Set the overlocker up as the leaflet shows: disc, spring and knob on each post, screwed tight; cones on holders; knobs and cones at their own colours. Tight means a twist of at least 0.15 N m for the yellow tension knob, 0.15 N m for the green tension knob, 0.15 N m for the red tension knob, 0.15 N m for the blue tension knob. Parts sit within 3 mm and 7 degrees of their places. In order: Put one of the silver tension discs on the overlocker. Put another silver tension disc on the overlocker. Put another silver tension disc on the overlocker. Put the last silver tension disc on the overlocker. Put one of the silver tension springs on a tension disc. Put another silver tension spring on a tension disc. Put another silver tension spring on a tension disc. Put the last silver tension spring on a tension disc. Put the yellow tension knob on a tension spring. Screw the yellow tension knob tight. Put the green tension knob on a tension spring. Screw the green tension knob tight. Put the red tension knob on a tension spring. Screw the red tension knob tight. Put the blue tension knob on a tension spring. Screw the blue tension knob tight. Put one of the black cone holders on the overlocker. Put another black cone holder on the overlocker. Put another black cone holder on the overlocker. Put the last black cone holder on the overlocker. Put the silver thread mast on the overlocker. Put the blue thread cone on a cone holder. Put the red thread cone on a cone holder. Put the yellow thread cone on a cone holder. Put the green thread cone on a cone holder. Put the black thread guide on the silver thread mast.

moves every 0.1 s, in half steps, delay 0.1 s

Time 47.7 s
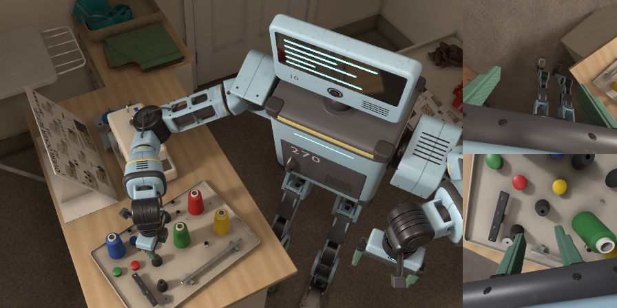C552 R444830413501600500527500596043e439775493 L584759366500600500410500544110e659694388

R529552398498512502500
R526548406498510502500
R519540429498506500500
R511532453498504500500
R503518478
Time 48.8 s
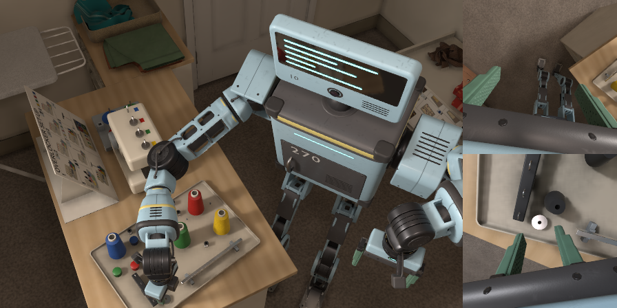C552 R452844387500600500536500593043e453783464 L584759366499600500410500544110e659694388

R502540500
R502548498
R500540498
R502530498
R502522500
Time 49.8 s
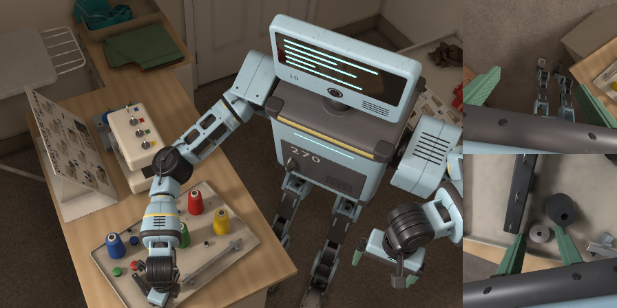C552 R452856387500600500536500593043e456787463 L584759366499600500410500544110e659694388

R500500500500500500493
hold
R500500500500500500493
hold
R500500500500500500493
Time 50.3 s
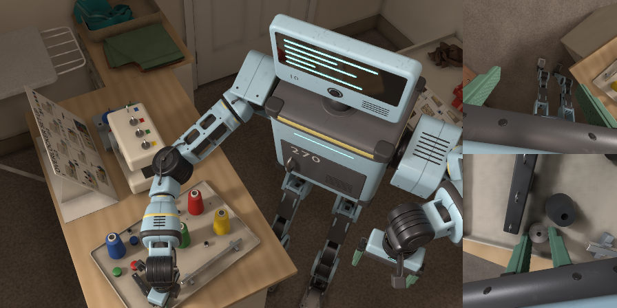C552 R452856387500600500536500593026e456787463 L584759366499600500410500544110e659694388

hold
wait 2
R500472502
R498440506
R495412514500498500500
R490402529500496500500
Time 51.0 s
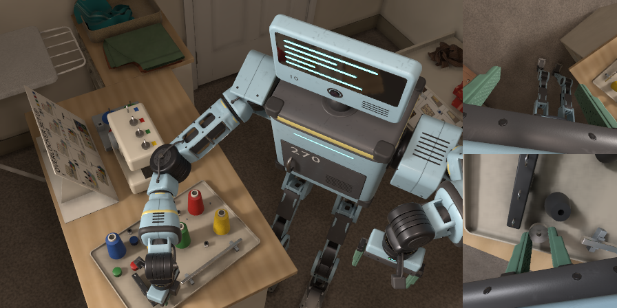C552 R452850388500600500536500593025e454785464 L584759366499600500410500544110e659694388

R483398547500492500500
R478404566502490500500
R474414584502490498500
R470424594502488498500
R469436602502488500500
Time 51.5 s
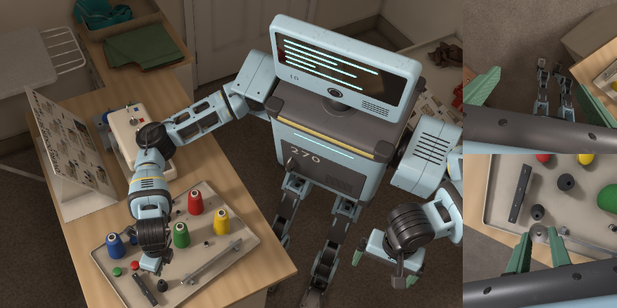C552 R447825401500600499529501596025e442775479 L584759366499600500410499544110e659694388

R467444606502488500500
R467452610502486498500
R467458612502486498500
R465462613502488500500
R466464615500488500500
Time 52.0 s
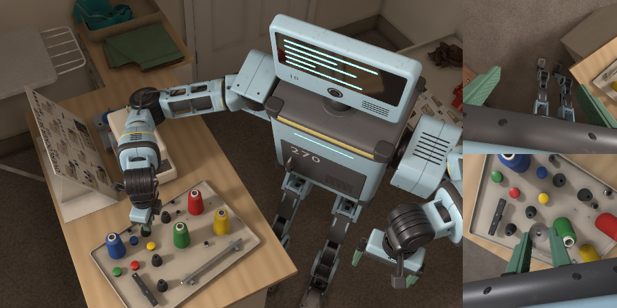C552 R439810430500600500518500598025e436765506 L584759366499600500410499544110e659694388

R468468616500486498500
R468470616502486498500
R468474618502488500500
R470476616500488500500
R470476616500488500500
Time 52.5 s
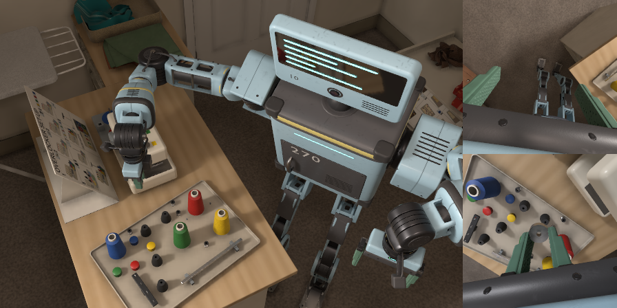C552 R430801461500600500506500600025e441751537 L584759366499600500410499544110e659694388

R470478618502488498500
R470480618502486498500e565444580
R470482616500486500500e567456570
R470482618500488500500
R472484618502488500500
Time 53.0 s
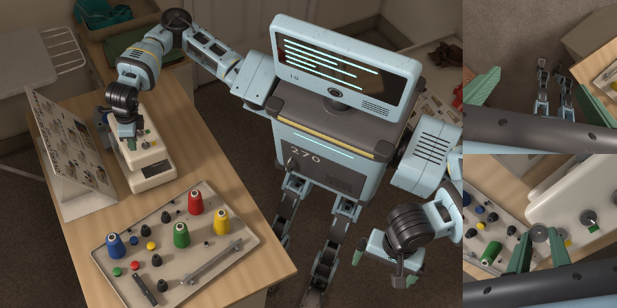C552 R422795492501600500494501600025e458734561 L584759366499600500410499544110e659694388

R472486618502488500500
R472490618500488500500
R474496614500490500500e548494533
R479504604502492500500e538502526
R485516577502494500500
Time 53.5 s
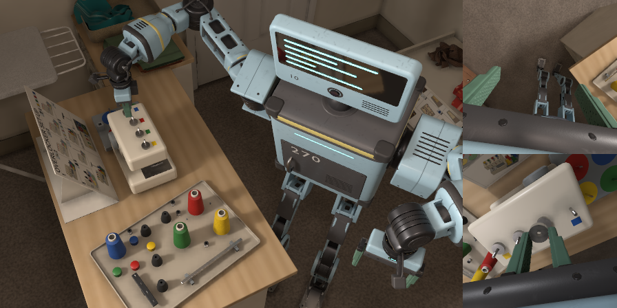C552 R414792524501600499483501599025e474728572 L584759366499600500410499544110e659694388

R489524549
R493516520
R498506506
R500500500500498500500
hold
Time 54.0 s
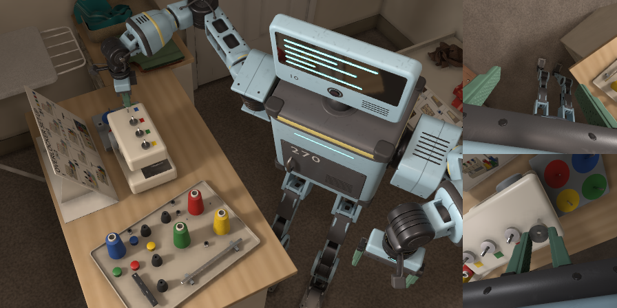C552 R412796536501600500481500598025e477729575 L584759366499600500410499544110e659694388

hold
R500506498
R500512496
R500512498
R500510500
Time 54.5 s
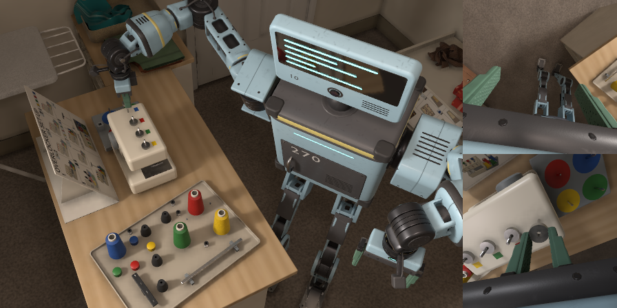C552 R412797536502600500480500598025e477729575 L584759366499600500410500544110e659694388

R500510500
R500508500
R500506500
hold
hold
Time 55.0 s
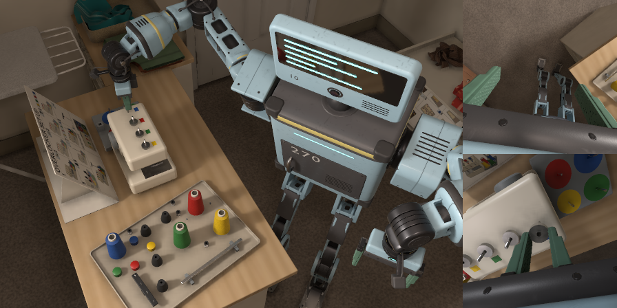C552 R412799536502600500480500598025e476730574 L584759366499600500410500544110e659694388

hold
R500518500
R500534500
R500536500
R500528500
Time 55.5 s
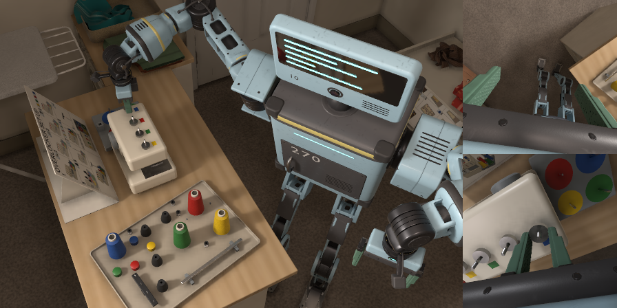C552 R412804536501600500480500598025e476730574 L584759366499600500410500544110e659694388

hold
R500504500
hold
hold
R500500500500500500514
R500500500500500500511
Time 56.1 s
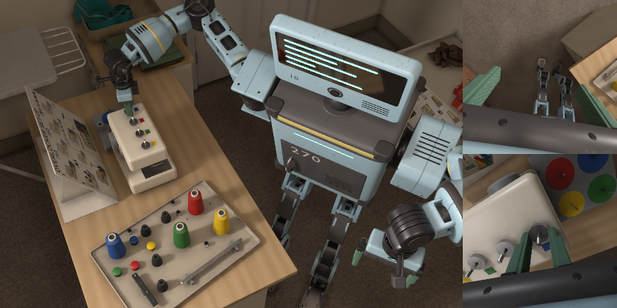C552 R412807536501600500480500598025e475731574 L584759366499600500410500544110e659694388

hold
hold
hold
hold
R500472500
R502442498e512492505
